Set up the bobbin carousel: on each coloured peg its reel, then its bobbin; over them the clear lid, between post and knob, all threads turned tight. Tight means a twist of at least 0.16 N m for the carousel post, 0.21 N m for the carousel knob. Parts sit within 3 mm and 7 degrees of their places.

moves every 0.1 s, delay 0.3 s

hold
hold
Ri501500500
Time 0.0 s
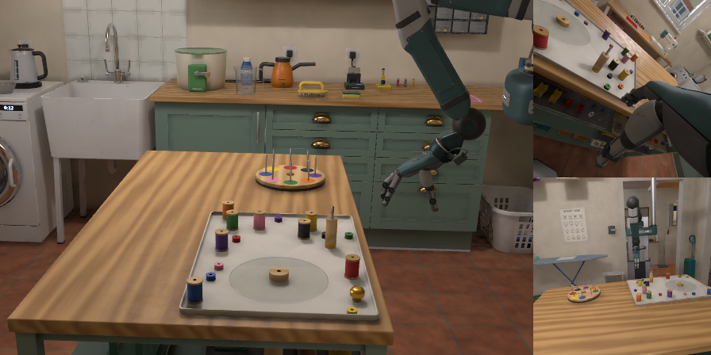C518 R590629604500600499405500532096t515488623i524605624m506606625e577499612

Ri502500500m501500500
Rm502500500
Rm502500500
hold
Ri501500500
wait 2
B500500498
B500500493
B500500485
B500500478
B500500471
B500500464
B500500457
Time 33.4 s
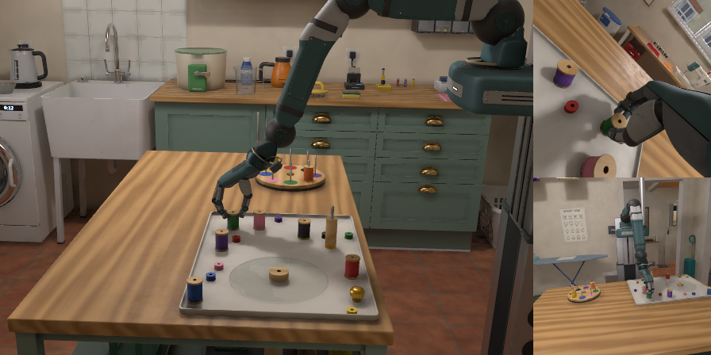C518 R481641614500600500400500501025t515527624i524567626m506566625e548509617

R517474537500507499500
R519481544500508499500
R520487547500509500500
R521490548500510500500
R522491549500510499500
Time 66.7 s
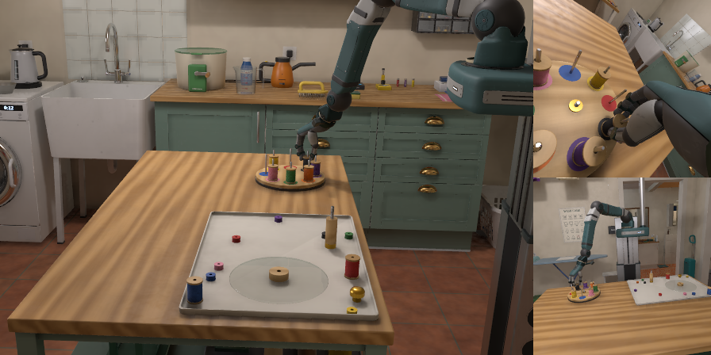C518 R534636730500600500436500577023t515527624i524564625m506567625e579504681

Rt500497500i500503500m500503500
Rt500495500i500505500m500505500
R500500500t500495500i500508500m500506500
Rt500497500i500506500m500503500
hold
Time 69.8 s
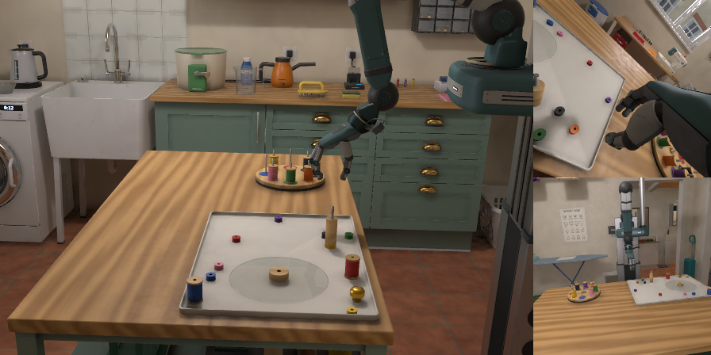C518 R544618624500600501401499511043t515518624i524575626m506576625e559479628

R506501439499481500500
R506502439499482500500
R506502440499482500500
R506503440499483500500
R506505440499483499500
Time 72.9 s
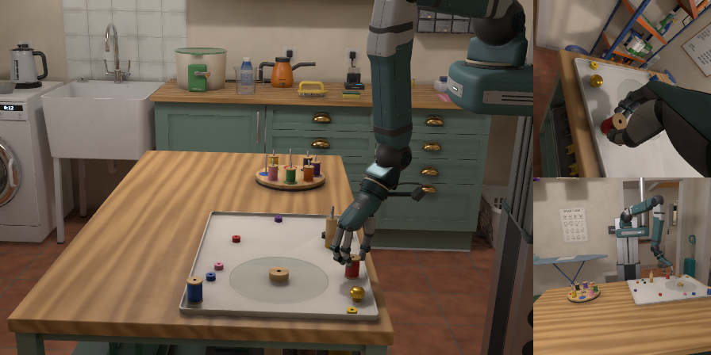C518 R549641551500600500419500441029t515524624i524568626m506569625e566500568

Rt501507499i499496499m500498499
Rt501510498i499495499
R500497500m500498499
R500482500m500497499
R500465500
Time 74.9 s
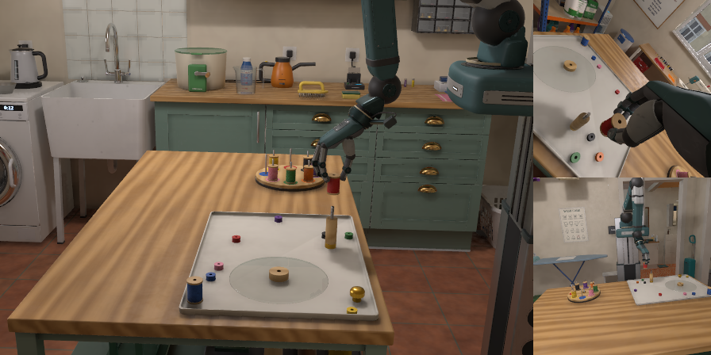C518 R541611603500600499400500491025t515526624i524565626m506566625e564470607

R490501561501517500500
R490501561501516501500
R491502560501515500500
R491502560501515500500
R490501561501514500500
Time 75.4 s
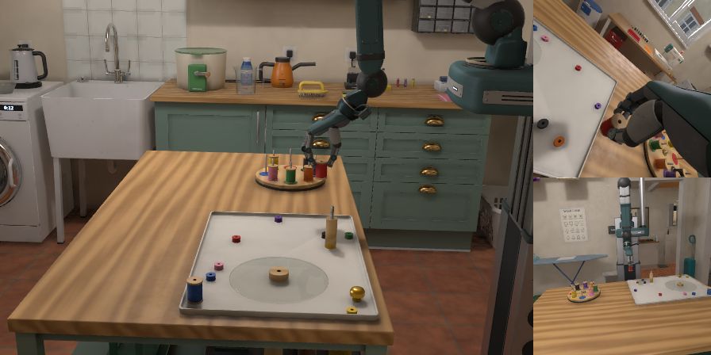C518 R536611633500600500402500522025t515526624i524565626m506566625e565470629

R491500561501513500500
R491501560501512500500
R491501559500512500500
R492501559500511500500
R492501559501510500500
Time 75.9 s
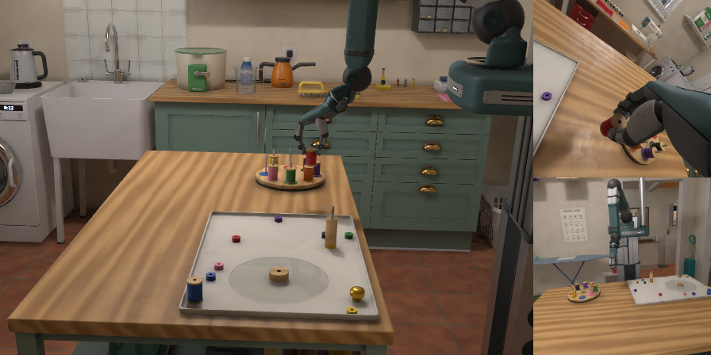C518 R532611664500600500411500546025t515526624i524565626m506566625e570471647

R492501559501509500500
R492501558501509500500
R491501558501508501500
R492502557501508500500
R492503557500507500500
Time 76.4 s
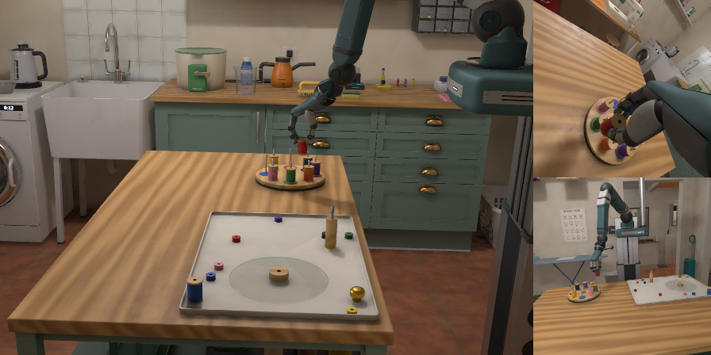C518 R527612694500600500421501562025t515526624i524565626m506566625e574476660

R492505557501507500500
R492507555501506501500
R493510546501505501500
R495511533501503500500
R498508518
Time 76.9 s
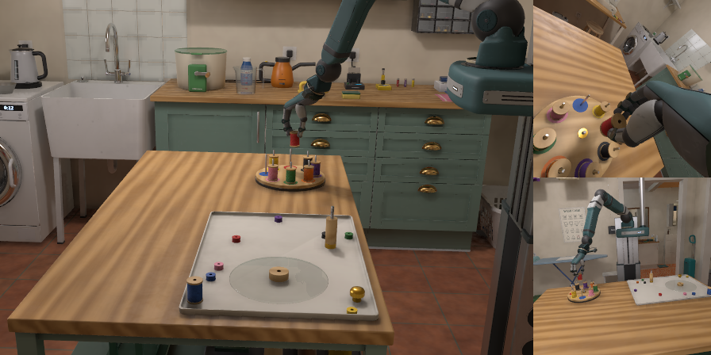C518 R523614725500600500430501572025t515526624i524565626m506566625e578485672

hold
Rt501509498i500494498
Rt501508498i500495498m500498499
hold
R499502500i499495499
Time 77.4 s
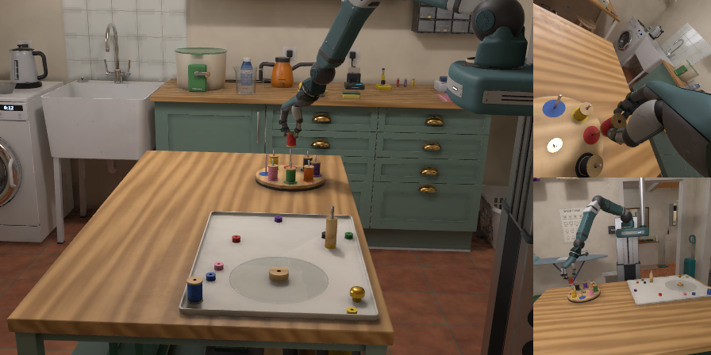C518 R521618736500600500433500574025t515526624i524565626m506566625e578495677

R498505501
R498508500
R500510500
R500516500
R500522500
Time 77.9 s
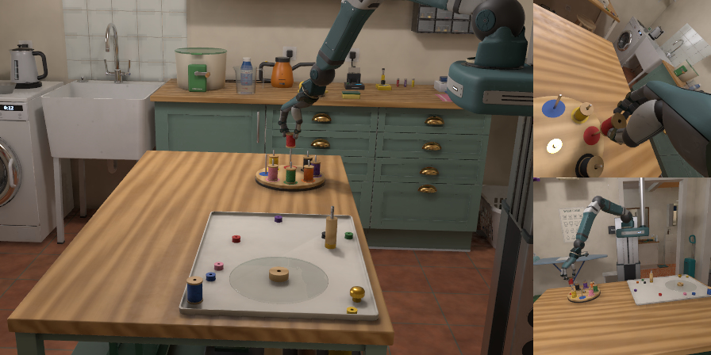C518 R520619737500600500433500574025t515526624i525566626m506566625e578496678

R501527499
R501527500
R500524500
R500519500
R500510500
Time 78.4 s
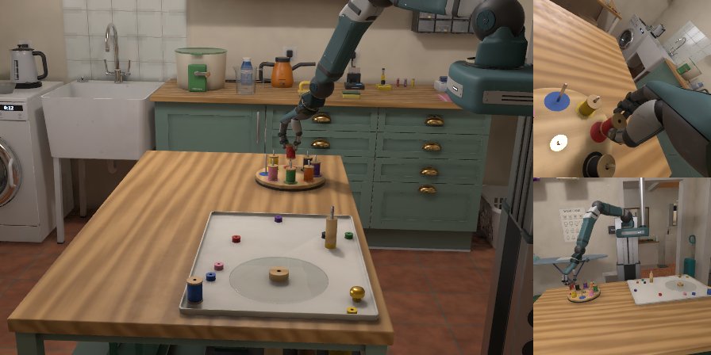C518 R521630737500600500433500574025t515526624i524566626m506566625e577504679

R500503500
hold
hold
Rt502506499i499495499
Rt501502500i500498500m500499500
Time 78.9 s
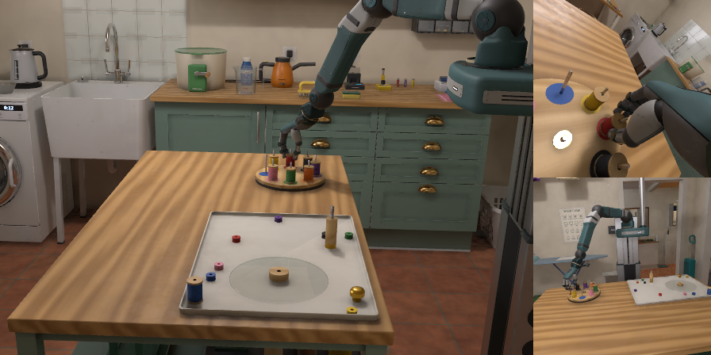C518 R521636737500600500433500574025t514526624i524565626m506566625e576512680

Rt500499500i500501500m500501500
Rt500497500i500503500m500503500
Rt500495500i500505500m500505500
hold
Rt500499500i500505500m500503500
Rt501500500i499503499
Rm500501500
hold
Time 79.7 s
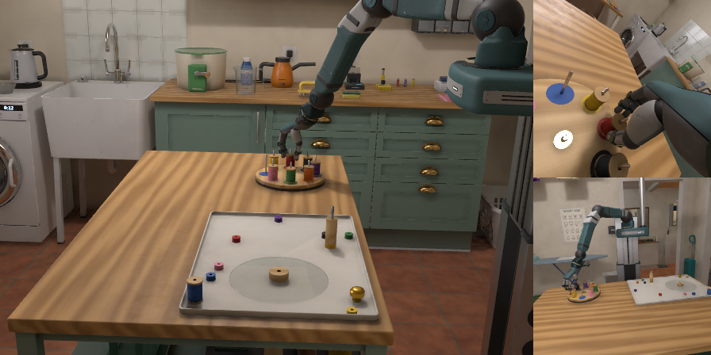C518 R521636737500600500433500574035t514521624i525571626m506571625e576512680

hold
R500483498t500497500i500503500m500504500
R499468493
R495469476500497500500
R491481457500494500500
R487490447500492500500
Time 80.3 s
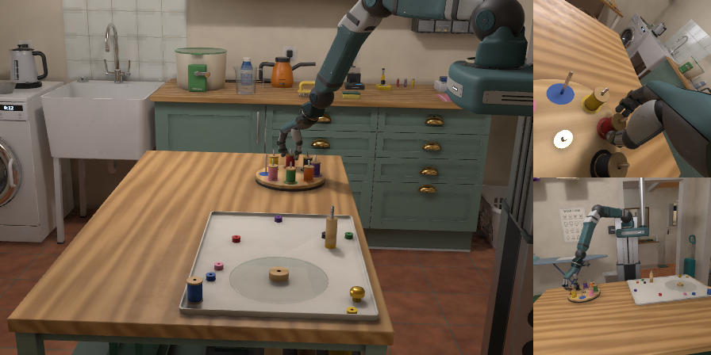C518 R521634736500600500433500574037t515521624i524573625m506573625e576509680

R487494445500491500500
R487496445500490500500
R487498445500490501500
R487500444500490501500
R486500444500490501500
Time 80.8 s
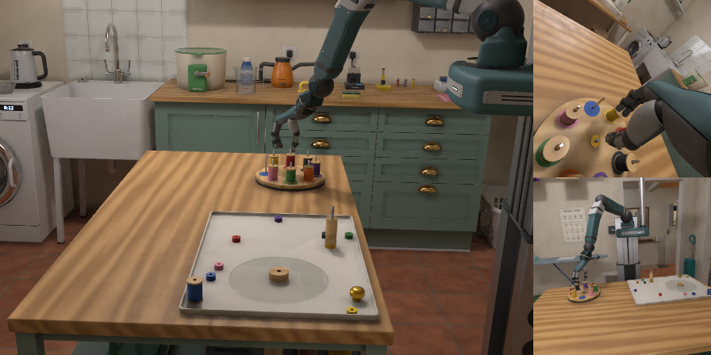C518 R516624715499600501425499566042t515518624i524576625m506576625e572494671

R487500443500489500500
R487501443500489500500
R487501443500489501500
R486501444500489501500
R486502444500489501500
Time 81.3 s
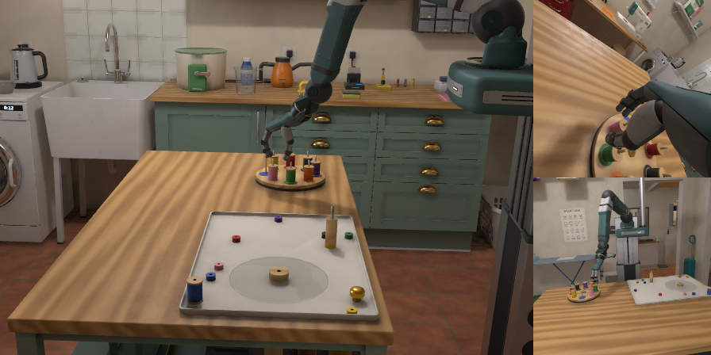C518 R509623687498600502414497551042t515518624i524576625m506576625e564490658

R487502443499489500500
R488502443499489500500
R487501443500488501500
R487501443500488501500
R487501443500488501500
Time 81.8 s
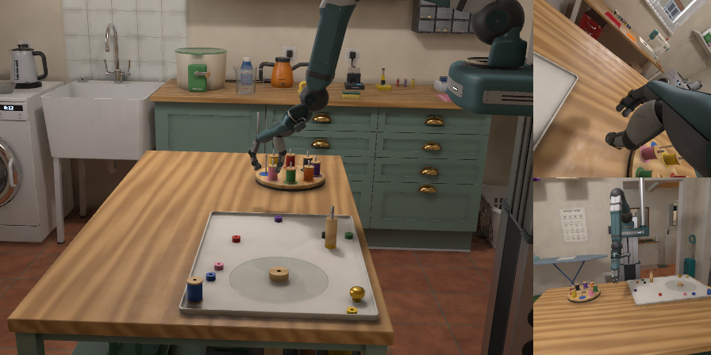C518 R502624658496600502405496532042t515518624i524576625m506576625e558489642

R488501443500489501500
R488501443499489501500
R488502443500489501500
R488502444500489501500
R488502443500489501500
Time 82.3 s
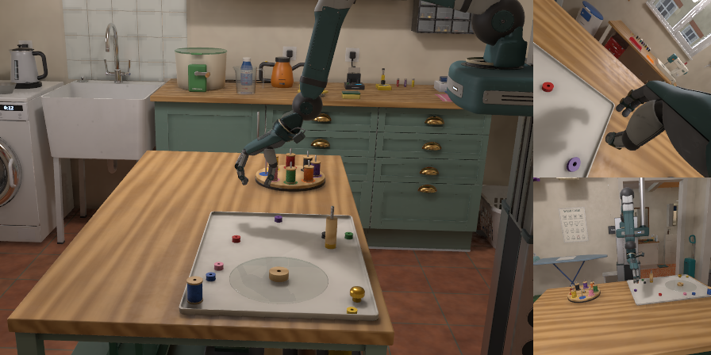C518 R494625629495600501401495511042t515518624i524576625m506576625e553490626

R488501443499490501500
R488501444499490501500
R488501444500490501500
R488501444500490501500
R489501444499491501500
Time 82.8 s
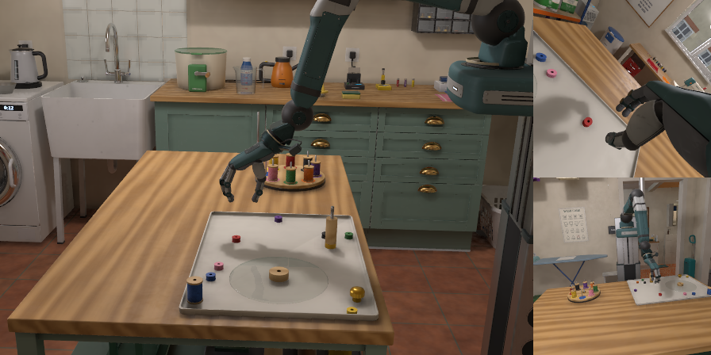C518 R487626599493600500401493491042t515518624i524576625m506576625e552494609

R489502444499491501500
R489502444499491501500
R488502444499492501500
R488503444499492501500
R489503445500492501500
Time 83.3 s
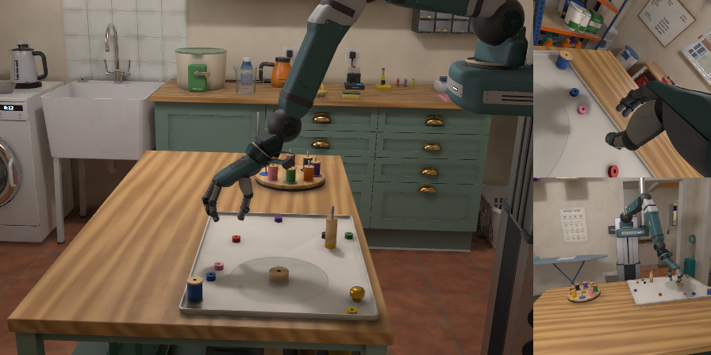C518 R480627570492600498404492473042t515518624i524576625m506576625e553500594

R489504445500492501500
R489505445499493501500
R489507447499494501500
R491510456499495501500
R493512468499496501500
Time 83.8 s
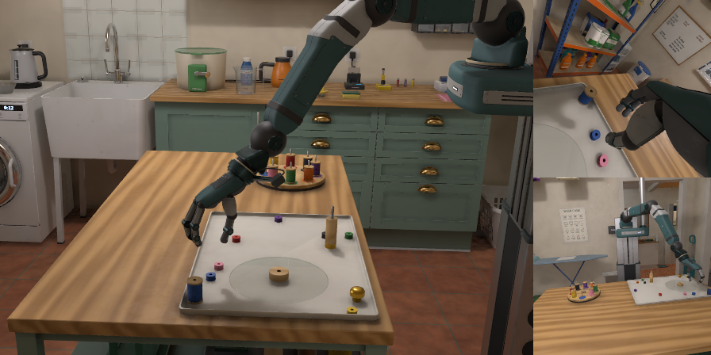C518 R473628541492600497409491459042t515518624i524576625m506576625e555512582

R496508483
hold
R500500500499500501500
hold
hold
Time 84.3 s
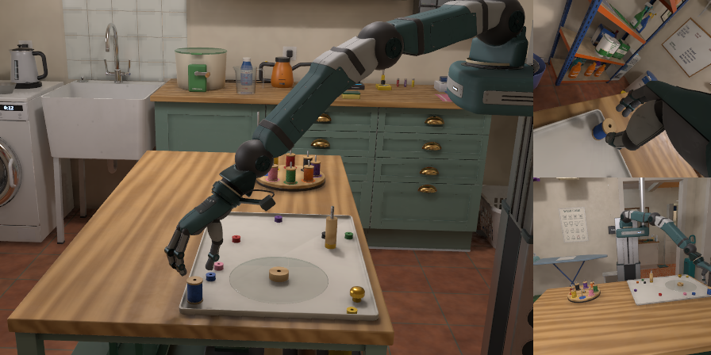C518 R468633521492600496413491452042t515518624i524576625m506576625e559533576

R500509500
R501517501
R501519501
R500515500
R500509500
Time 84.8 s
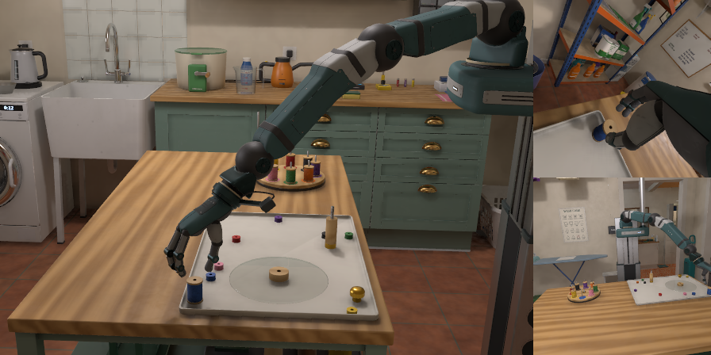C518 R468635521491599495413489452042t515518624i524576625m506576625e559534576

hold
hold
hold
Rt500506500i500495500m500495500
hold
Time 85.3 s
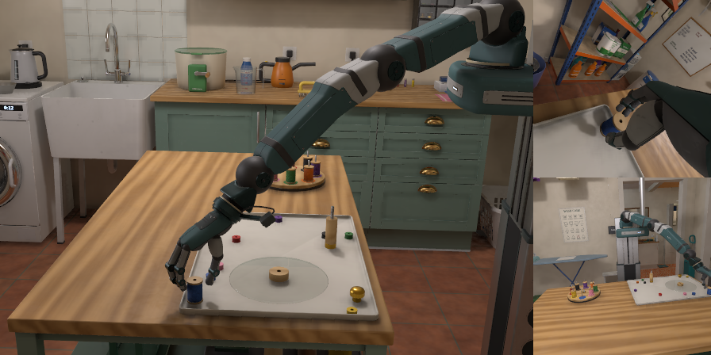C518 R468641521491599495413490452042t515518624i524576625m506576625e561543577

Ri500495500m500495500
Rt500504500i500495500m500495500
Rt500504500i500495500m500495500
Ri500495500m500495500
Rt500499500i500495500m501500500
Rt500502499i500499499m500499499
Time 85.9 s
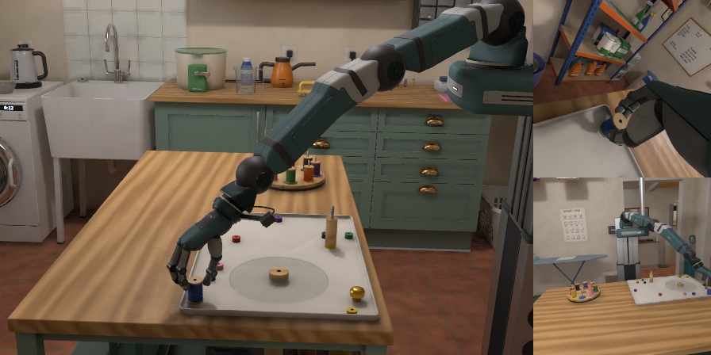C518 R468641521491599495413489452029t515525624i524569625m506569625e561543577

Rt501507498i499498499m500498499
Rt501511498i499498499m499496499
R500491501t501508499m500497499
R500474501
R501465512500501500500m500496499
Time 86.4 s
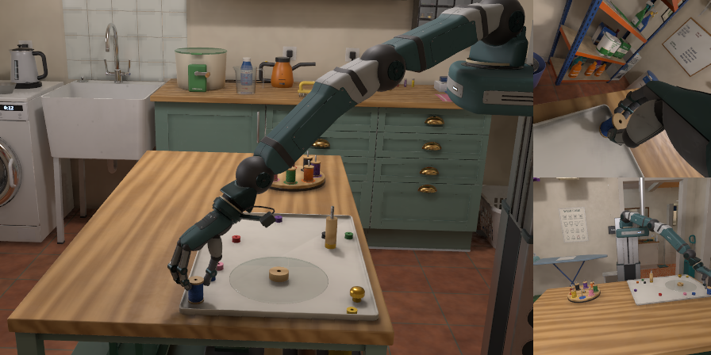C518 R468641521491599495413490452027t515525624i524567625m506568625e561543577

R505469532500504500500t500507498i500496499
R507478547500506499500t500508498
R508485555500507499500t501509498i500495499
R508490556500507499500t501510498i499495499m500495498
R508492556501508499500
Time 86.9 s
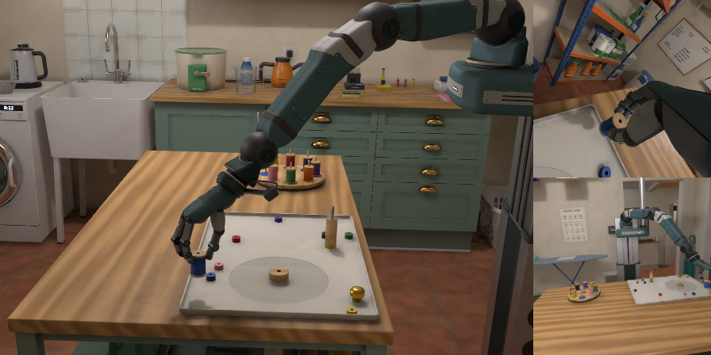C518 R470628530490599495411489455026t515526624i524567625m506567625e557522577

R508494557501508499500
R508495559500508500500
R508496559500509500500
R507496558500509499500
R507496557501509499500
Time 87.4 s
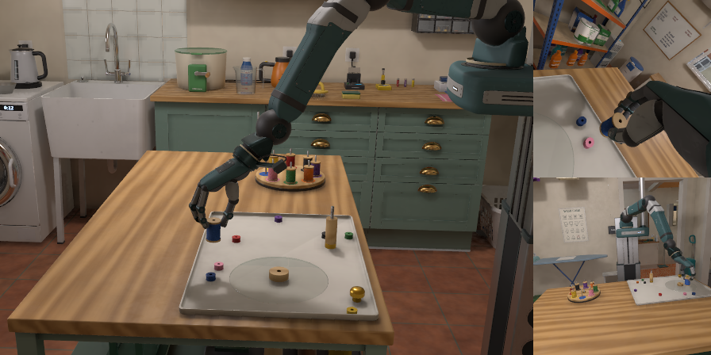C518 R475623559490599496406489468025t515527624i524567625m506567625e554503588

R507496558501509500500
R508497558500510500500
R508497558500510499500
R508497558500510499500
R508496558500511500500
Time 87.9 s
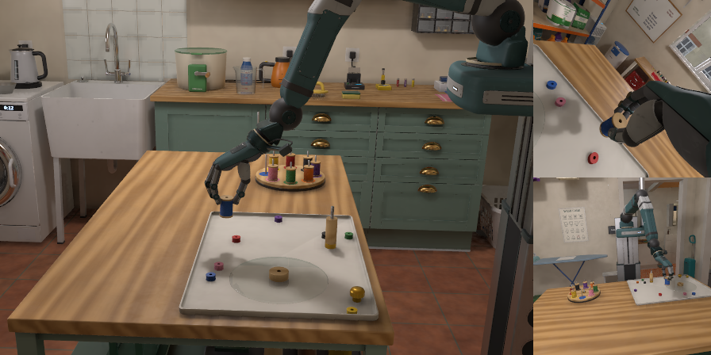C518 R480621589489599498402489485025t515527624i524567625m506567625e553494602

R508496558500511500500
R508496558501511500500
R508496558501511500500
R508497558500511500500
R508496558500511500500
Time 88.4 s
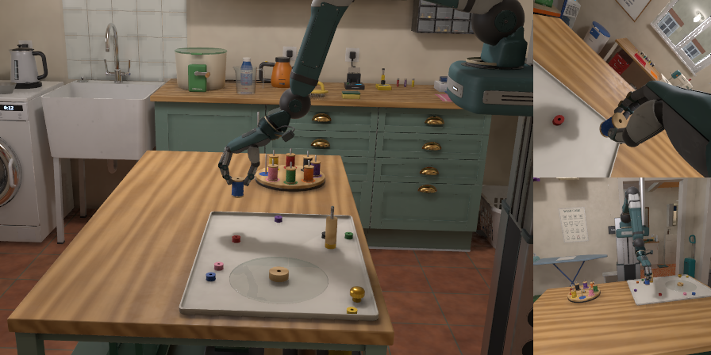C518 R485619618489599500401489504025t515527624i524567625m506567625e553489618

R509496558501511499500
R509496558501511499500
R509496558500511500500
R509496558500511500500
R509497558501511500500
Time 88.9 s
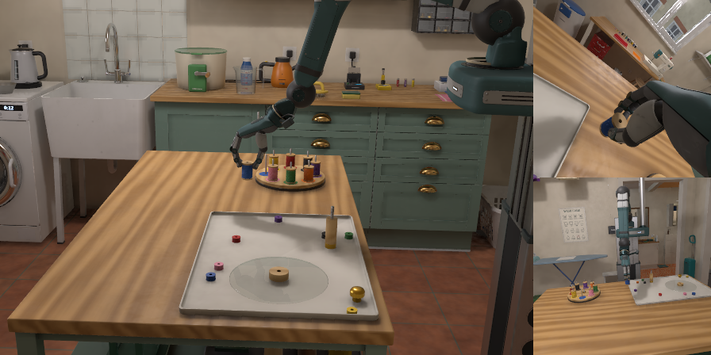C518 R489617648490599502404490524025t515527624i524567625m506567625e556487634

R509497559501510500500
R509497558501510500500
R509498558500510500500
R509498558500510500500
R509500558500510500500
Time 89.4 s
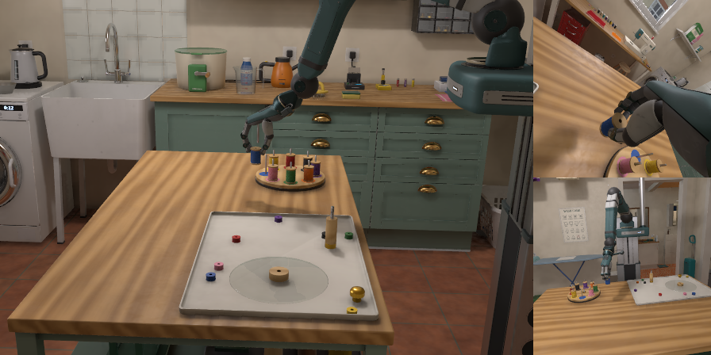C518 R494615678490599505410489543025t515527624i524567625m506567625e561487649

R509502557500509500500
R509504551501508500500
R508508541501506500500
R505508527501504500500
hold
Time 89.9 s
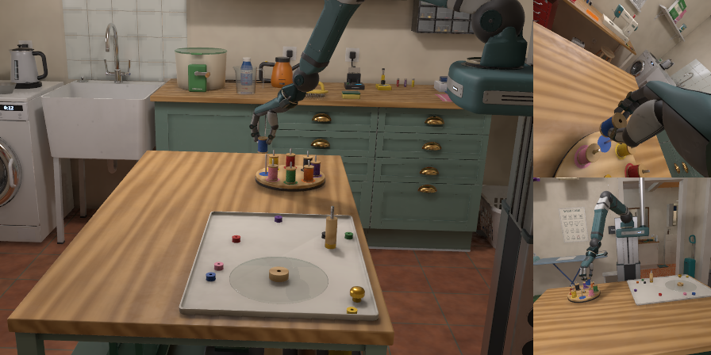C518 R499615708492599506419490558025t515527624i524567625m506567625e567491662

R501501503
hold
hold
R501502500
R501504500
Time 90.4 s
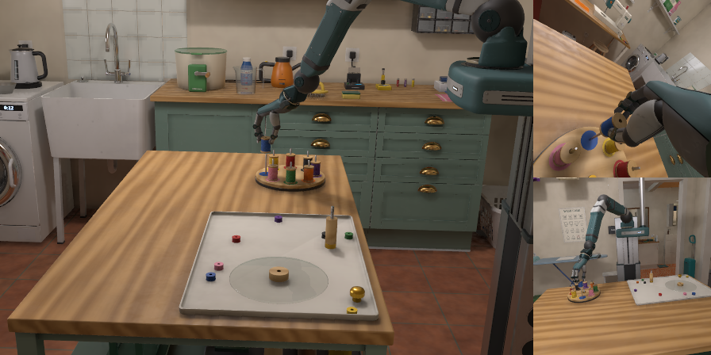C518 R501618717492599507422490562025t515527624i524567625m506567625e569496668

R500507500
R500510500t500510498i499494499m500496499
R500516500
R500523500
R500526500
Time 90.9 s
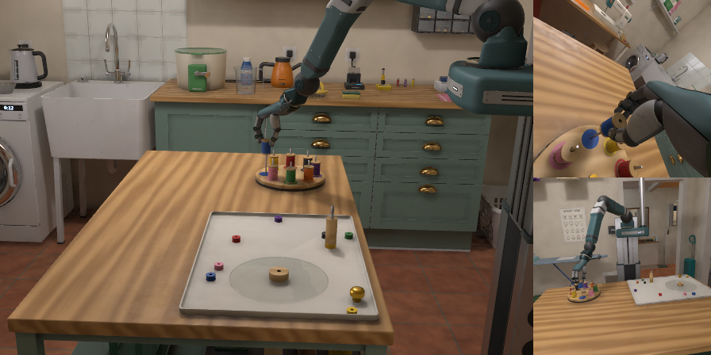C518 R501620717492599507422489562025t515527624i524567625m506567625e568498668

R500527500
R500524500
R501519500
R501510500
hold
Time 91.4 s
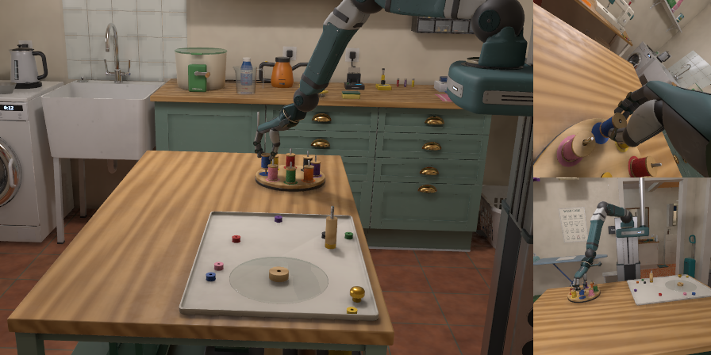C518 R501633717492599507422490562025t514527624i524566625m506567625e567508669

hold
Rt501507498i499496499m500496499
Rt500502500i500499500m500499500
Rt500499500i500501500m500501500
Rt500497500i500503500m500503500
Rt500496500i500505500m500505500
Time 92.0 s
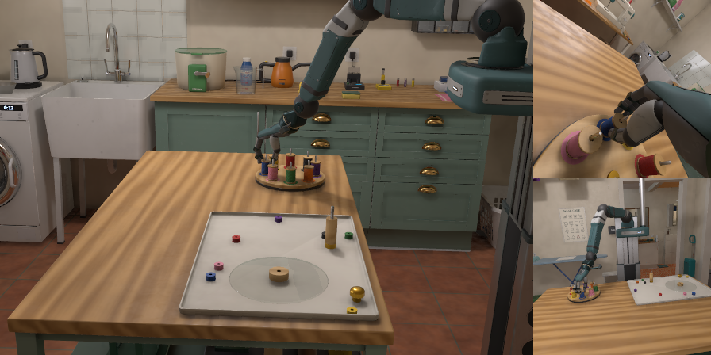C518 R501637717492599507422489562025t514527624i524566625m506567625e566513670

Rt500496500
Rm500502500
Rt501499500
hold
hold
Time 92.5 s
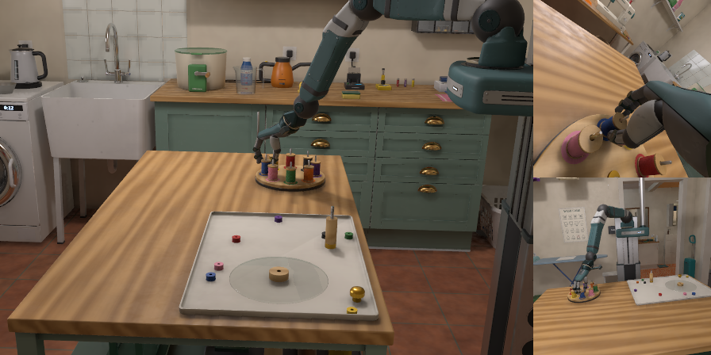C518 R501637717492599507422489562034t514523624i524571626m506572625e566513670

R500483500t501497500i500503500m500503500
R501466497
R505462483499499500500
R511468467499497499500
R514478456499495499500
R516486450499494499500
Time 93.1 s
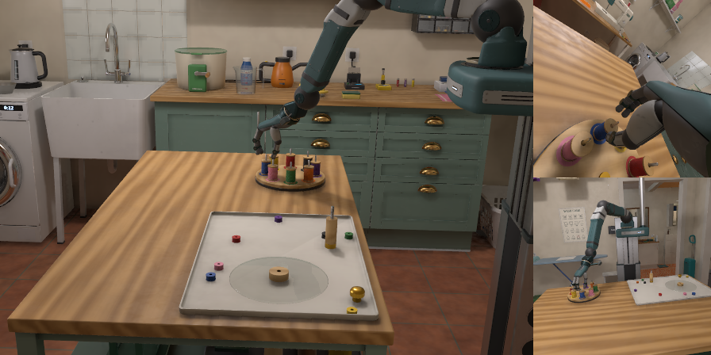C518 R502628716492599507422489562040t515519624i524575626m506575625e567506669

R517492447499493498500
R517495446499492498500
R517497445499492498500
R517497445499492499500
R517498445499492499500
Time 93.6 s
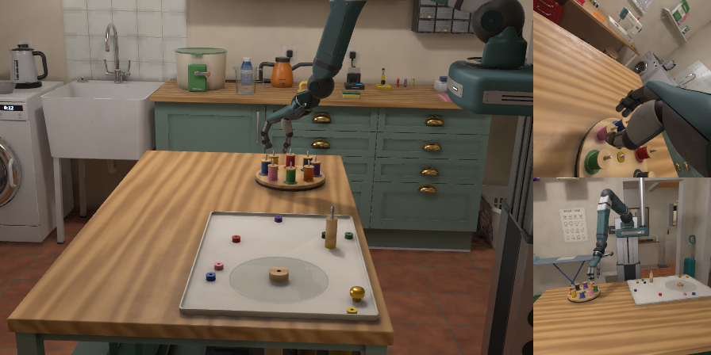C518 R509618692493600505416491554041t515519624i524575626m506575625e567488660

R517498444499491498500
R516498444499490498500
R516498445499490498500
R517498445499489498500
R517498445499489499500
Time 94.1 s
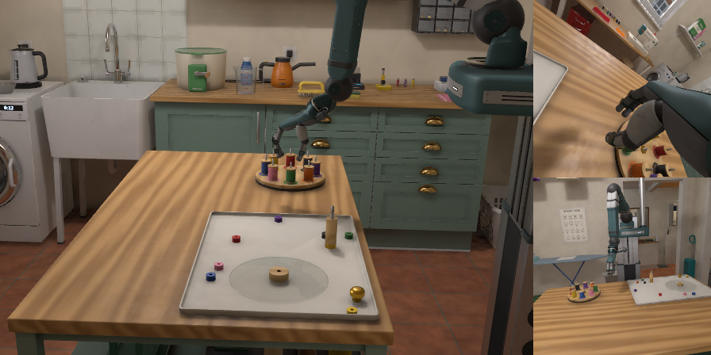C518 R518617663494600503409493540041t515519624i524575626m506575625e564480648

R516498445499488499500
R517499444499487498500
R517498444499486498500
R517498445499486499500
R517499444499485499500
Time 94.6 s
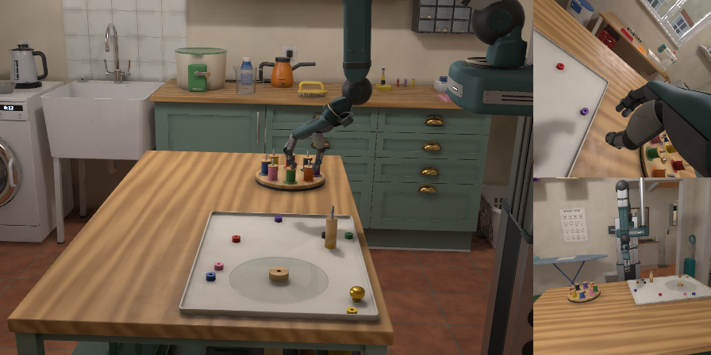C518 R527615635496600501402496520041t515519624i524575626m506575625e561476633

R517500444500484498500
R517502444500484498500
R517505446499485499500
R514509455499487499500
R510512467500490499500
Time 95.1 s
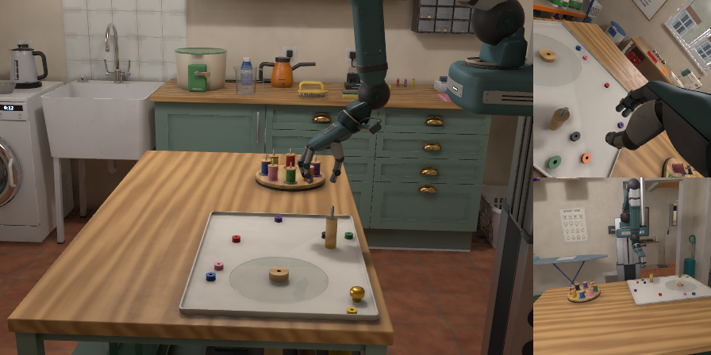C518 R536615607499600501400499492041t515519624i524575626m506575625e560474614

R505509481
R502503492499498500500
hold
hold
hold
